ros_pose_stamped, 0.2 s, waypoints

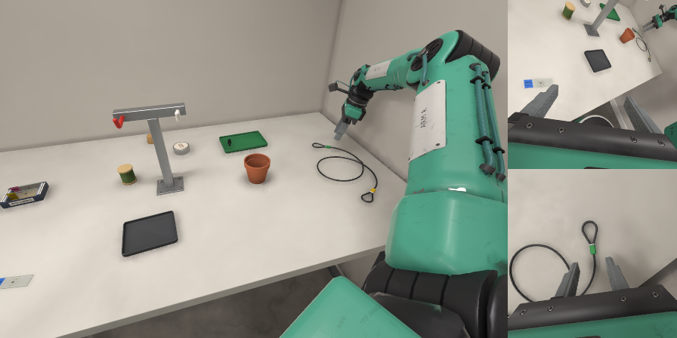R 511 -823 68, 22 15 -96, 54 -84 0, 44. L 558 168 184, 13 -81 -57, -79 -44 44, 110. Base. Head -42 37. Camera 119 -59 500, 60 -53 -60, -67 -75 0
right_pose: {position: {x: 0.5109, y: -0.8235, z: 0.0676}, orientation: {x: -0.950, y: -0.281, z: -0.129, w: 0.039}}
right_gripper: {position: 0.0436}
left_pose: {position: {x: 0.5583, y: 0.1680, z: 0.1845}, orientation: {x: 0.807, y: -0.364, z: 0.257, w: 0.386}}
left_gripper: {position: 0.1100}
base: {forward: 0.0000, left: 0.0000, turn_left: 0.000}
head: {pan: -0.728, tilt: 0.638}

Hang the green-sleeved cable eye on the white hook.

right_pose: {position: {x: 0.5206, y: -0.8191, z: 0.0443}, orientation: {x: -0.952, y: -0.277, z: -0.124, w: 0.040}}
left_pose: {position: {x: 0.5588, y: 0.1676, z: 0.1842}, orientation: {x: 0.807, y: -0.364, z: 0.257, w: 0.387}}
